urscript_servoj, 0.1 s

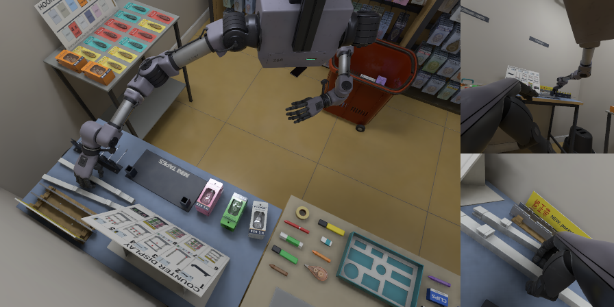R joints -1 65 58 69 -35 1, 394 -809 18, 7 -4 -100, 86 -50 9, 36, tips 15 21 125, 23 72 125, 5 72 125, -13 72 122, -33 72 109. L joints -60 14 138 100 -60 -55, 81 39 53, -16 -87 -46, -76 41 -50, 96, tips 15 12 123, 26 -105 124, 5 -106 125, -16 -106 122, -40 -102 103. Torso joints 429. Base. Camera 868 -267 1072, -48 1 -88, 4 100 -1
servoj([-0.0112, 1.1362, 1.0087, 1.1957, -0.6034, 0.0125]) # right
rq_move(161) # right
set_thumb([0.015, 0.021, 0.125]) # right
set_index([0.023, 0.072, 0.125]) # right
set_middle([0.005, 0.072, 0.125]) # right
set_ring([-0.013, 0.072, 0.122]) # right
set_little([-0.033, 0.072, 0.109]) # right
servoj([-1.0448, 0.2445, 2.4062, 1.7473, -1.0487, -0.9614]) # left
rq_move(0) # left
set_thumb([0.015, 0.012, 0.123]) # left
set_index([0.026, -0.105, 0.124]) # left
set_middle([0.005, -0.106, 0.125]) # left
set_ring([-0.016, -0.106, 0.122]) # left
set_little([-0.040, -0.102, 0.103]) # left
set_torso([0.429])
set_base([0.000, 0.000, 0.0000])

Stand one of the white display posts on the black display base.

servoj([-0.0138, 1.1339, 1.0109, 1.1877, -0.5992, 0.0183]) # right
set_index([0.022, 0.072, 0.126]) # right
set_little([-0.033, 0.073, 0.109]) # right
servoj([-1.0441, 0.2457, 2.4055, 1.7483, -1.0484, -0.9616]) # left
